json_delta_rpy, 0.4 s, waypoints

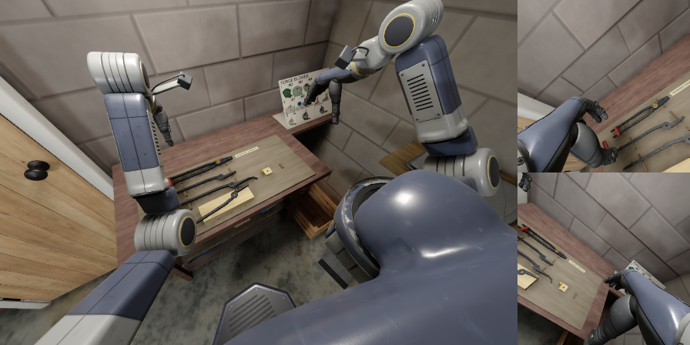R 407 -432 393, 0 0 -100, 100 0 0, 96, tips 15 -12 123, 21 106 124, 4 106 125, -13 107 122, -28 104 102. L 596 -15 340, 0 0 -100, -100 0 0, 54, tips 15 -13 124, 24 -80 126, 6 -82 125, -10 -40 66, -21 -39 60. Base. Camera 100 -42 668, 55 -32 -77, -51 -86 0

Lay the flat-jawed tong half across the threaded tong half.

{"right": {"position": {"x": -0.9, "y": 0.4, "z": 0.4}, "rotation": {"roll": -0.1, "pitch": -0.1, "yaw": 0.0}}, "left": {"position": {"x": 16.8, "y": -14.8, "z": -95.6}, "rotation": {"roll": -0.1, "pitch": -0.2, "yaw": 0.1}, "grip": 0.26, "thumb": {"thumb_x": 0.0, "thumb_y": -15.5, "thumb_z": 0.0}, "index": {"index_x": 0.2, "index_y": 13.4, "index_z": 0.1}, "middle": {"middle_x": 0.0, "middle_y": 12.9, "middle_z": 0.0}, "ring": {"ring_x": -0.1, "ring_y": 0.0, "ring_z": -0.1}, "little": {"little_x": -0.4, "little_y": 0.5, "little_z": 0.6}}, "base": {"forward": 0.1, "left": -0.2, "turn_left": 0.0}}
